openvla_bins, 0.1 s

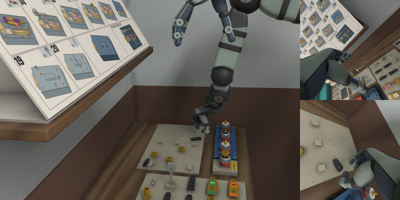R 184 113 1058, 6 94 33, -38 -29 88, 14, tips 14 21 91, 14 58 92, 5 36 62, -8 34 55. L 103 -117 551, 6 94 34, 99 -3 -10, 81, tips 13 10 103, 18 -89 104, 3 -89 105, -11 -90 102. Base. Camera 1320, -6 -94 -34

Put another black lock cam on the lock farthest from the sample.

127 130 129 129 136 130 45 128 128 128 128 128 128 128 128 128 128 128 128 128 128 128 128 128 128 255 128 128 128 128 128 128 128 128 128 128 128 128 128 128 128
